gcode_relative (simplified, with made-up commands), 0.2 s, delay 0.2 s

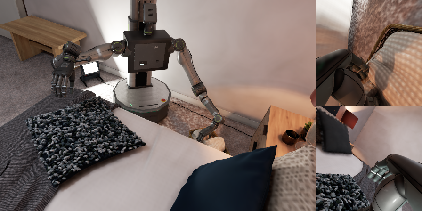R 670 -616 850, 44 -14 -89, 82 -35 46, 81, tips 18 6 148, 25 105 149, 5 105 149, -14 106 145, -32 105 130. L 661 384 146, 37 1 -93, 24 96 11, 52, tips 18 -21 147, 25 -86 148, 5 -95 148, -16 -91 146, -33 -103 130. Camera 1625 -522 1572, -69 30 -66, 32 94 10

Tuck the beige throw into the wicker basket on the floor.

T1 G91 G1 X0.2 Y0.2 Z0.0 A0.0 B0.0 C0.0 S81.0
T2 G91 G1 X0.6 Y2.2 Z4.0 A0.4 B-0.3 C0.3 S93.6
T2 M100 (thumb) 0.0 -0.2 0.6
T2 M100 (index) -0.3 1.5 0.7
T2 M100 (ring) 0.3 -2.7 -0.6
